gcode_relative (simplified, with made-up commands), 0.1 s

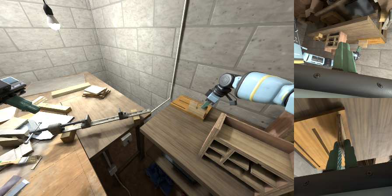R 686 -378 924, 22 21 -95, -70 71 0, 8. L 464 378 1106, -6 -77 -64, 100 -8 1, 0. Base. Head -1 35. Camera 203 -2 1327, 82 -2 -57, -2 -100 0

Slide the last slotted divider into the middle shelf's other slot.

T1 G91 G1 X-0.6 Y0.8 Z15.3 A0.5 B0.0 C0.0 S0.0
